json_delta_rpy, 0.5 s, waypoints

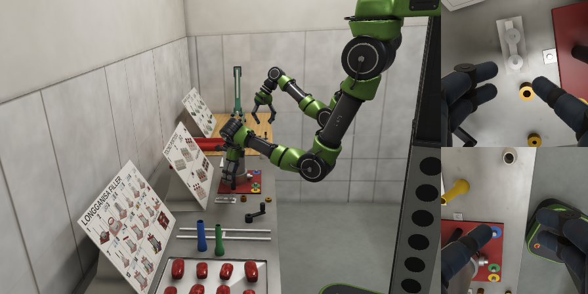R 598 -355 1030, -3 1 -100, -87 -50 2, 41, tips 0 -30 145, 12 28 146, -12 28 146. L 588 86 915, 16 9 -98, 5 -100 -8, 32, tips 0 25 145, 12 -24 146, -12 -23 146. Base. Camera -4 1304 1567, 43 -83 -36, -90 -44 -5

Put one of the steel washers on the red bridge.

{"right": {"position": {"x": 0.0, "y": -0.1, "z": -0.1}, "thumb": {"thumb_x": 0.0, "thumb_y": 0.1, "thumb_z": 0.0}, "index": {"index_x": 0.0, "index_y": 0.1, "index_z": -0.1}, "middle": {"middle_x": 0.0, "middle_y": 0.7, "middle_z": 0.2}}, "left": {"position": {"x": 2.4, "y": 3.3, "z": -90.7}, "rotation": {"roll": -5.3, "pitch": 9.2, "yaw": 11.9}, "thumb": {"thumb_x": 0.0, "thumb_y": 0.0, "thumb_z": -0.3}, "index": {"index_x": 0.0, "index_y": -0.8, "index_z": 0.7}, "middle": {"middle_x": 0.0, "middle_y": -0.1, "middle_z": -0.1}}, "base": {"forward": 0.0, "left": -0.1, "turn_left": 0.0}}
